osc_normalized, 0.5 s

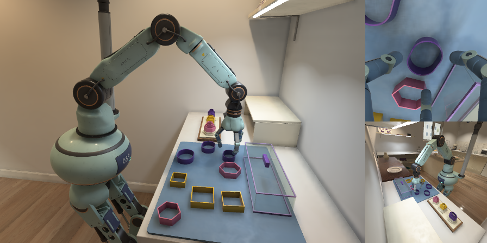R 543 81 71, -1 0 -100, 98 -21 -1, 75, tips 0 -45 146, 39 23 146, -39 23 146. Base. Camera 476 -740 525, -16 91 -38, 99 17 -2

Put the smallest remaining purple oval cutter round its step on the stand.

[0.002, -0.002, -0.083, 0.000, 0.000, -0.015, -0.07, 0.000, 0.000, 0.000, 0.000, 0.000, 0.000, 0.000, 0.000, 0.000, 0.000, 0.000, 0.000]
